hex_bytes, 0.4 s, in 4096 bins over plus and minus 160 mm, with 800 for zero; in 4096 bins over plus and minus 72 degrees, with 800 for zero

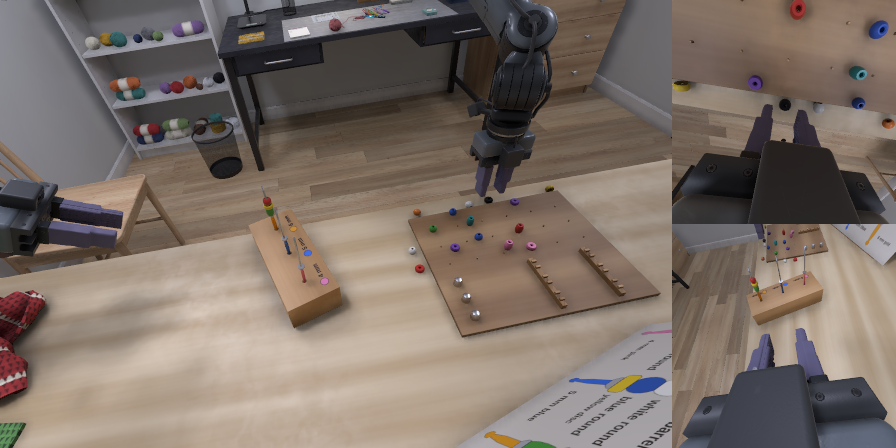R -359 321 348, 83 52 19, 22 0 -98, 30. L 268 477 556, 0 100 0, -99 -1 -16, 30. Base. Camera 512, -7 70 71, 99 10 0

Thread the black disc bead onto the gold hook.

800800800800800800ACF7F78038F380B800802AF8800800800
